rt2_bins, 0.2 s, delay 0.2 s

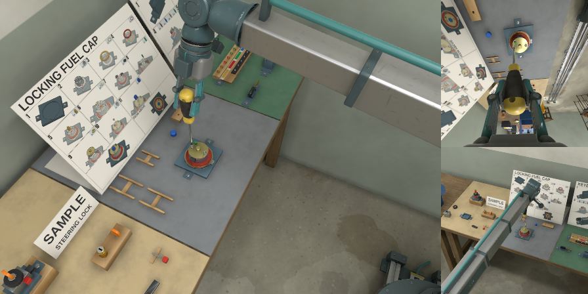R 811 -401 211, 18 27 -95, -84 54 -1, 32. Base. Camera 748 157 828, -2 -58 -81, -100 2 1

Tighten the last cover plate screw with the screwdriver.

0 127 127 128 128 129 170 203 128 128 128
